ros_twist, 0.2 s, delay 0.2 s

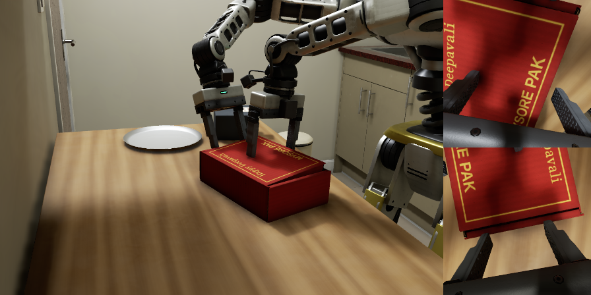R 509 -153 78, -4 41 -91, 100 10 0, 70. L 467 -42 84, 10 1 -99, -99 -9 -10, 98. Base. Camera 1011 728 405, -46 -83 -32, -88 48 1

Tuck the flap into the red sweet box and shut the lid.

right_twist: {linear: {x: 0.006, y: -0.031, z: 0.101}, angular: {x: 0.00, y: 0.00, z: 0.00}}
right_gripper: {position: 0.070}
left_twist: {linear: {x: 0.002, y: 0.000, z: -0.002}, angular: {x: 0.00, y: 0.00, z: 0.00}}
left_gripper: {position: 0.098}
cmd_vel: {linear: {x: 0.000, y: 0.000}, angular: {z: 0.00}}
